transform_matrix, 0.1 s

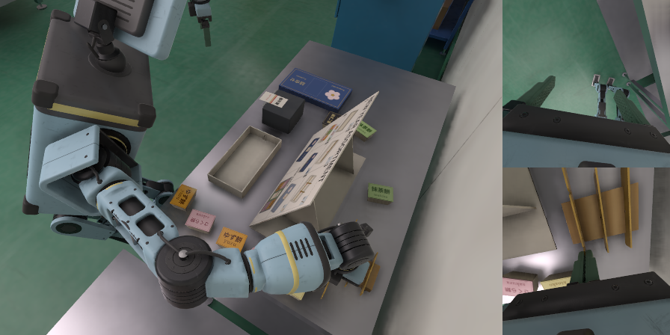R 557 -548 895, 7 5 -100, 70 -71 1, 1. L 404 343 1048, 0 1 -100, -1 -100 -1, 110. Base. Camera 300 -752 1677, 15 58 -80, 97 -25 0
right matrix: 0.710 0.701 0.067 0.557 0.699 -0.713 0.055 -0.548 0.086 0.008 -0.996 0.895; gripper: 0.001
left matrix: 1.000 -0.006 -0.001 0.404 -0.006 -1.000 0.006 0.343 -0.001 -0.006 -1.000 1.048; gripper: 0.110
base: 0.000 0.000 0.000

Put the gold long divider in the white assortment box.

right matrix: 0.704 0.707 0.067 0.555 0.705 -0.707 0.055 -0.552 0.086 0.008 -0.996 0.929; gripper: 0.000
